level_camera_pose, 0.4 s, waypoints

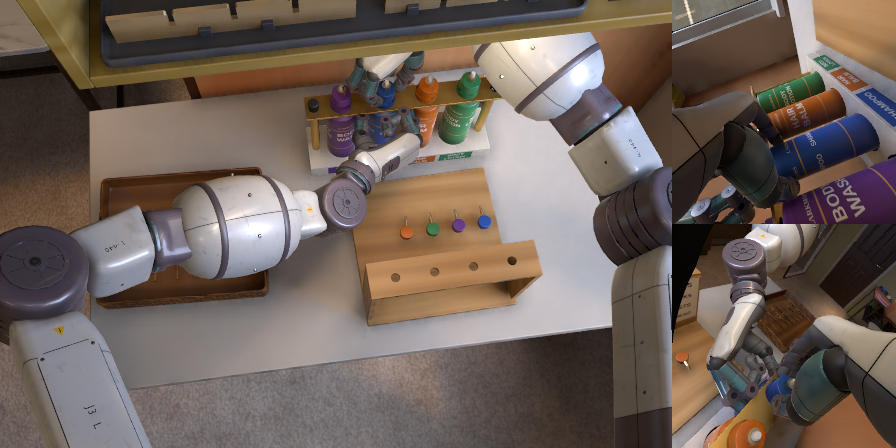R 85 969 590, 2 100 1, -90 2 -43, 24, tips 21 36 153, 30 80 154, 6 80 154. L 83 1030 585, -12 26 96, -99 0 -12, 27, tips 22 -26 153, 22 -91 154, 8 -55 79. Base. Camera 1195, 0 94 34, 100 0 0
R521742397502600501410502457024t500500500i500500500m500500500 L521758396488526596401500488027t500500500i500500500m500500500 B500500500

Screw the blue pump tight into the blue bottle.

R521742397500600501405500532009t504534488i500477492m501489496 L521758396488526596401500487012t503464489i506536489 B500501500
